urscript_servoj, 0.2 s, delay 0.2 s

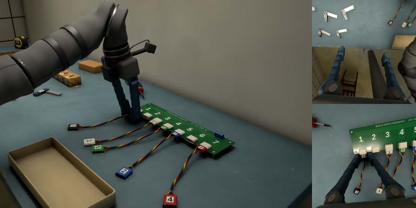R joints 44 -14 18 71 18 -123 45, 674 -238 23, 19 -6 -98, -27 -96 0, 26. L joints 94 24 -81 100 138 -124 98, 490 46 253, 0 0 -100, -38 -92 0, 124. Camera 121 -682 359, 77 50 -40, 55 -84 0
servoj([0.7665, -0.2370, 0.3160, 1.2403, 0.3153, -2.1402, 0.7831]) # right
rq_move(202) # right
servoj([1.6387, 0.4105, -1.4163, 1.7470, 2.4159, -2.1586, 1.7080]) # left
rq_move(0) # left

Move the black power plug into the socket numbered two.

servoj([0.7655, -0.2368, 0.3156, 1.2408, 0.3155, -2.1390, 0.7825]) # right
rq_move(255) # right
